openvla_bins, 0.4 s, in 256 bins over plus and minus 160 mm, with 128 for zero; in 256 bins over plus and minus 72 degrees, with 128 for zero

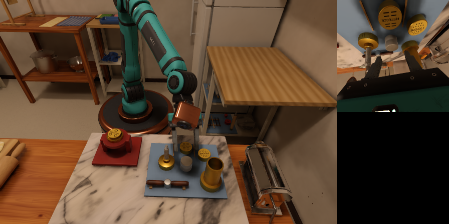R 62 122 655, 7 100 1, 99 -7 10, 62. Camera 628, 1 -77 -64

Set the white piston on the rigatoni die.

128 158 135 128 128 128 125
